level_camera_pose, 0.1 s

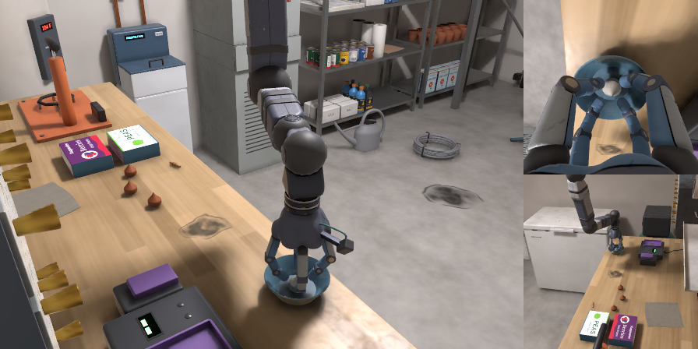R 63 574 637, 0 100 0, -100 0 1, 34, tips 0 -23 146, 28 0 147, -1 27 146, -25 0 147. Base. Camera 616, -1 49 87, 100 1 0
R516644409500600500400500501034t500500500i500500500m500500500r500500500 B500500500

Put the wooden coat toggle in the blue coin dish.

R516636410500600500400500501035t500498500i498500500m500499500
